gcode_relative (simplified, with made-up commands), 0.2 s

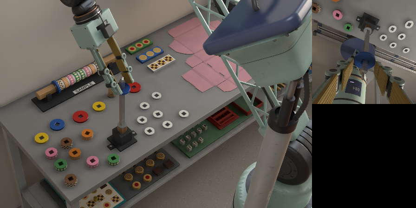R 624 113 292, -49 -14 -86, 29 -96 -1, 55. Base. Camera -367 886 1463, 51 -48 -71, -65 -76 4

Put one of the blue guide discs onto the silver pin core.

G91 G1 X0.1 Y-0.2 Z-36.7 A0.0 B0.0 C0.0 S48.9
